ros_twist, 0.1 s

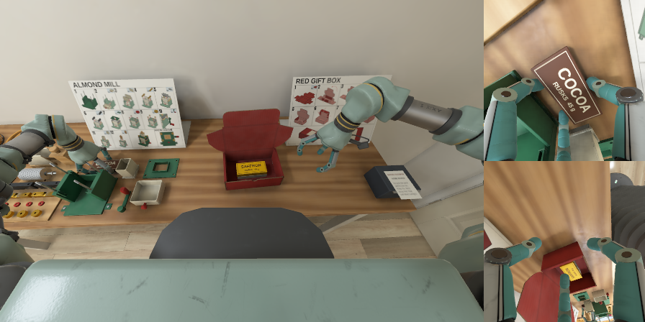R 434 -255 152, -3 21 -98, -66 74 17, 80, tips 0 -49 146, 41 24 146, -41 24 146. L 477 601 18, 0 0 -100, 100 7 0, 70, tips 0 47 147, 36 -22 146, -34 -21 146. Base. Head 0 55. Camera 98 1 615, 57 0 -82, 0 -100 0

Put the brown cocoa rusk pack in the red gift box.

right_twist: {linear: {x: 0.000, y: 0.000, z: 0.000}, angular: {x: 0.00, y: 0.00, z: 0.00}}
right_gripper: {position: 0.080}
right_thumb: {thumb_x: 0.000, thumb_y: 0.000, thumb_z: 0.000}
right_index: {index_x: 0.000, index_y: 0.000, index_z: 0.000}
right_middle: {middle_x: 0.000, middle_y: 0.000, middle_z: 0.000}
left_twist: {linear: {x: 0.000, y: 0.000, z: 0.000}, angular: {x: 0.00, y: 0.00, z: 0.00}}
left_gripper: {position: 0.053}
left_thumb: {thumb_x: 0.000, thumb_y: -0.012, thumb_z: -0.001}
left_index: {index_x: 0.001, index_y: 0.020, index_z: -0.004}
left_middle: {middle_x: 0.007, middle_y: 0.013, middle_z: 0.000}
cmd_vel: {linear: {x: 0.000, y: 0.000}, angular: {z: 0.00}}
head: {pan: 0.00, tilt: 0.00}
